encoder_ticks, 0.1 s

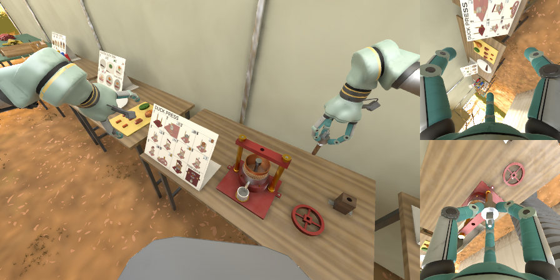R joints 101 49 -94 85 -122 117 16, 546 -332 364, 1 0 -100, -95 32 -1, 26, tips 0 -21 145, 18 10 146, -18 10 146. L joints 107 66 -90 130 -151 108 -136, 510 342 442, 64 18 -74, -71 -22 -67, 130, tips 0 74 147, 63 -36 147, -63 -36 147. Torso joints 499. Base. Head 6 44. Camera 109 8 738, 72 7 -70, 10 -100 0
3200,2604,982,3017,655,3375,2227,26,0,-21,145,18,10,146,-18,10,146,3262,2796,1029,3526,333,3282,505,130,0,74,147,63,-36,147,-63,-36,147,499,0,0,2048,2112,2546

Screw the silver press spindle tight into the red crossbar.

3225,2522,976,2987,676,3387,2145,11,0,-8,139,1,0,137,-1,1,136,3263,2797,1030,3526,333,3282,505,131,0,74,147,63,-36,147,-63,-37,147,499,0,0,2048,2112,2546
